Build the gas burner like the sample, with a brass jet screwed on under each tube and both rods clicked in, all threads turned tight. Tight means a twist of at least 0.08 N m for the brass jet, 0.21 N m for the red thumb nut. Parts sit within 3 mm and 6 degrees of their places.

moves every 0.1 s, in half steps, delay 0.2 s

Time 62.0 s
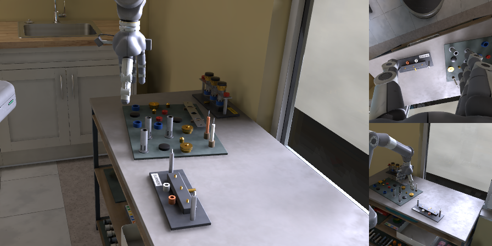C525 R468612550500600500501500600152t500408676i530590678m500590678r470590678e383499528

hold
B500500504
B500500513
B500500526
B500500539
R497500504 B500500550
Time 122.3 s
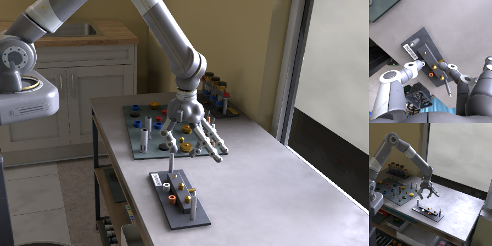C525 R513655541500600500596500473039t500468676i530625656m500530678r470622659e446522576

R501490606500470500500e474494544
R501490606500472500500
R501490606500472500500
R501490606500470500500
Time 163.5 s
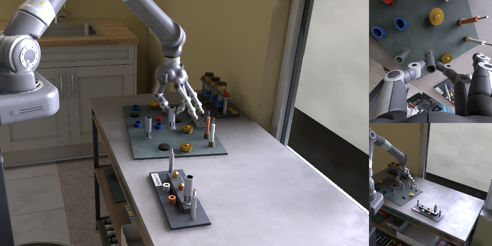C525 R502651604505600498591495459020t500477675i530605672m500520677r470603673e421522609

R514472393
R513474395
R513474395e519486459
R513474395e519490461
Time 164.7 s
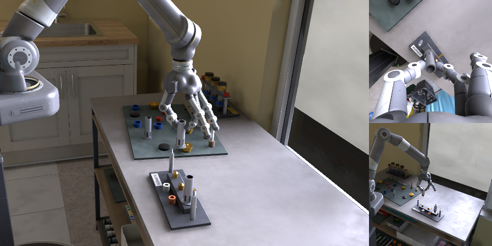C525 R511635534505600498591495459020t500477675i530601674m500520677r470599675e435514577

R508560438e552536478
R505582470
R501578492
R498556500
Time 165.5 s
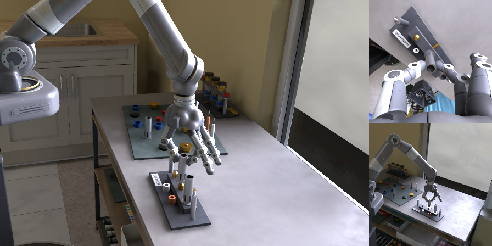C525 R513654519504600498591495459020t500477675i530601674m500520677r470599675e450525571

R498500500
R496504499
R498506498
R498508498
R500498500
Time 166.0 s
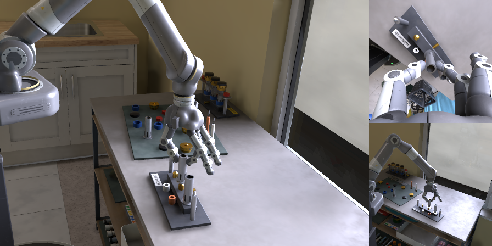C525 R513655519505600498591495459020t500477675i530601674m500520677r470599675e450525570

hold
hold
hold
hold
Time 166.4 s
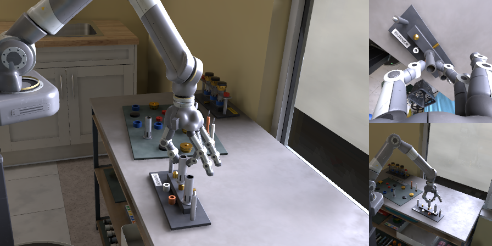C525 R513655519505600498591495459020t500477675i530601674m500520677r470599675e450525570

hold
hold
R500496500
R500494500
R500494502498500500500
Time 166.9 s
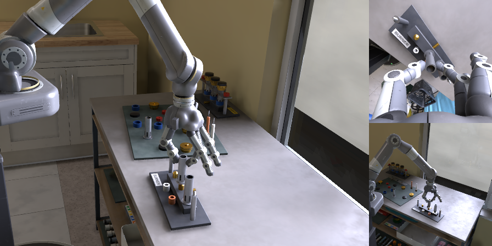C525 R513655519505600498591495459020t500477675i530601674m500520677r470599675e450525570

hold
R500502502498500502500
R500508500
R500510500
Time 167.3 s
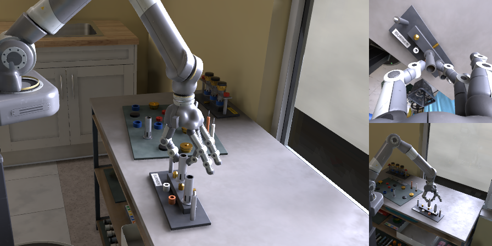C525 R513654519505600497591495459020t500477675i530601674m500520677r470599675e450525572

R500508500
R500506500
R500508500
R500508500
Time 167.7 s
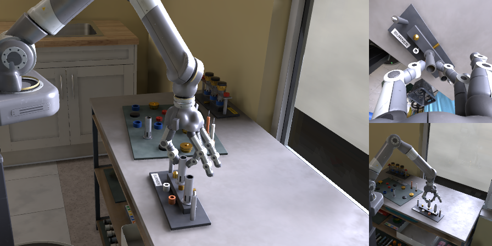C525 R513657519504600496591495459020t500477675i530601674m500520677r470599675e451526572

R500508500
R500508500
R500510502
R500510502
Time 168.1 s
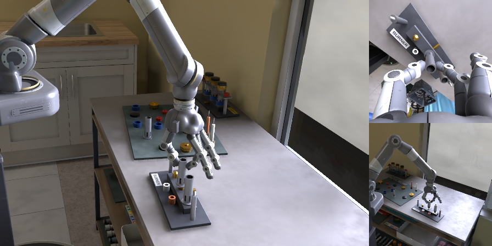C525 R513659519504600496591495459020t500477675i530601674m500520677r470599675e452527571

R498508500
R500506500
R500508500
R500508500
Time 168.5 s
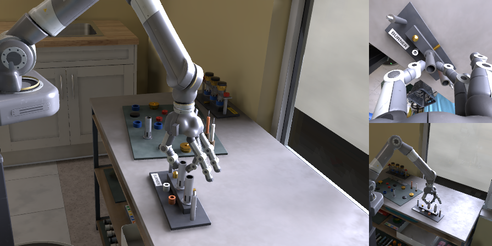C525 R513661519504600496591495459020t500477675i530601674m500520677r470599675e453528571

R500508500
hold
R500498500
hold
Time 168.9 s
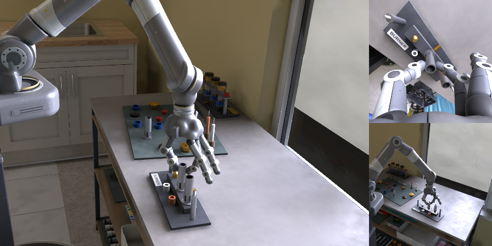C525 R513663519504600496591495459020t500477675i530601674m500520677r470599675e454529571

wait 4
R498500500t500510497i500499500m500485495r500499500
Rt500504499m500494498
Rt500499500i500501500m500501500r500501500
R500498502t500498500i500501500m500502500r500501500
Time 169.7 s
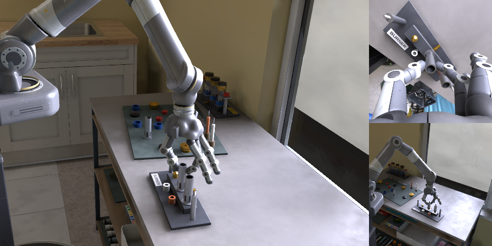C525 R513662519504600496591495459020t500477675i530600674m500520677r470598675e454529571

Rt500497500m500503500
R500500500t500496500m500503500
Rt500490500i500510493m500510500r500511493
Ri500516489r500514491
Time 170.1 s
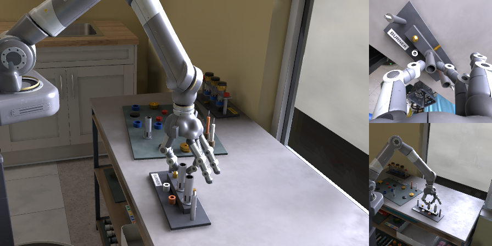C525 R513662519504600496591495459026t500474676i530601674m500523678r470599675e454529571

Ri500517488r500515490
Ri500514489r500515489
R500496500i500509492r500512491
R500478500i500506495m500501500r500509493
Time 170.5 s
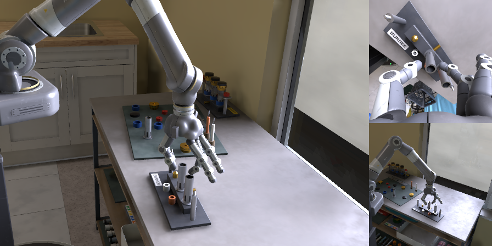C525 R513662519504600496591495459044t500466676i530616664m500532678r470613666e454529571

R497456504
R489450529500500498500r500502498
R480456560
R472474585
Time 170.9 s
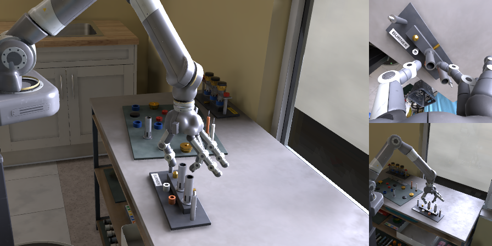C525 R513656520504600496591494459045t500465676i530624657m500533678r470624658e449524573

R466494598502500502500r500502498
R465504602r500503497
R467502600
R465502602e453488549
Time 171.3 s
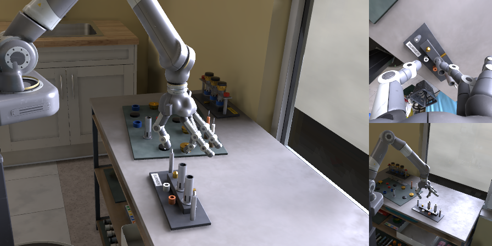C525 R506652539505600497591494459045t500465676i530624657m500533678r470622659e438518582

R465502602502500500500e453490549
R465504602
R465504600
R465502602
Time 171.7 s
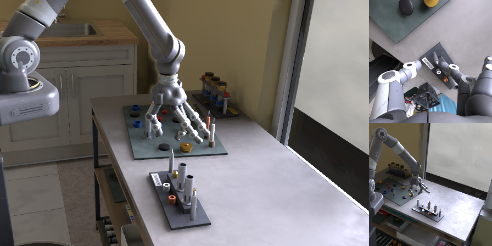C525 R498652562505600498591495459045t500465676i530624657m500533678r470622659e428515593

R465502604
R465502602
R465502600
R465502600
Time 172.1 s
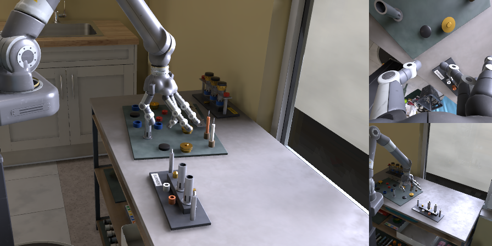C525 R491653584505600498591495459045t500465676i530624657m500533678r470622659e417514601

R465504602
R467506600e457512540
R469508592e461516540
R478522559
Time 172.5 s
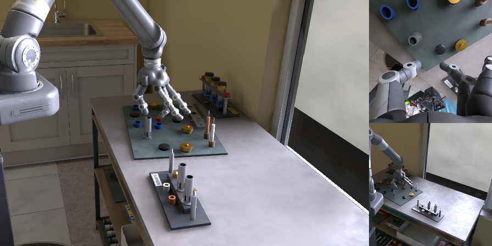C525 R483653607505600498591495459045t500465676i530624657m500533678r470622659e407516610

R492536523
R502528502
R502510498
R498500500
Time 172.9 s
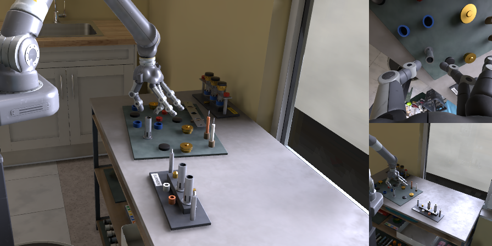C525 R479659617504600497591495459045t500465676i530624657m500533678r470622659e406520615

hold
R500502500t500503500m500497500r500502498
R500516498t500505500m500495500
R500530498
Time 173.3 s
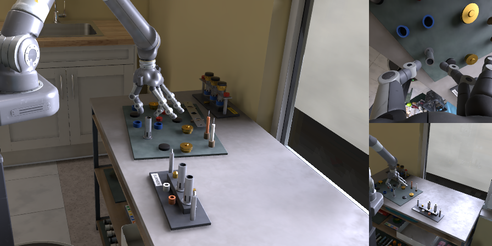C525 R479659617505600498591495459045t500465676i530624657m500533678r470622659e407520615

R500534500t500504500m500495500r500503497
R500530500t500504500m500495500
R498522498t500504500
R500516500t500504500m500495500
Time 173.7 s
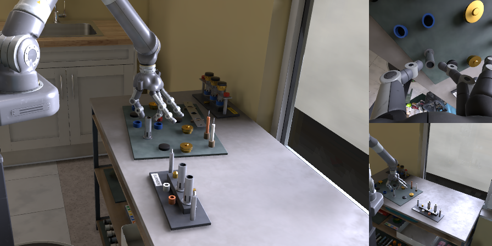C525 R479666617504600498591495459035t500470676i530624657m500528678r470621660e410524617

R500508500t500504500m500496500
Rt500504500m500496500
Rt500504500m500495500
Rt500504500
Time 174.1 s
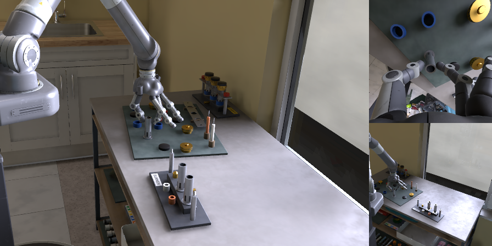C525 R479669617504600498591495459025t500474675i530624657m500523678r470621660e411525618

Rt500501500m500497499
Rt500506498i500495504m500490496r500501499
R500498498t500511496i500493506m500482493r500497503
R503482492t500513495i500493506m500481492r500493505
R507460481t500514495i500492506m500480492r500492506
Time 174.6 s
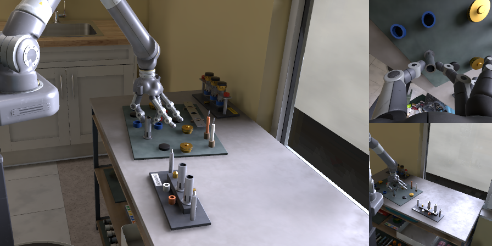C525 R479668617504600498591495459020t500476676i530621660m500520678r470619662e411524618

R516452452i500492506r500492506
R527456421i500492506r500492505
R536460407500500500500i500492505r500493505
R536462403i500492505r500496502
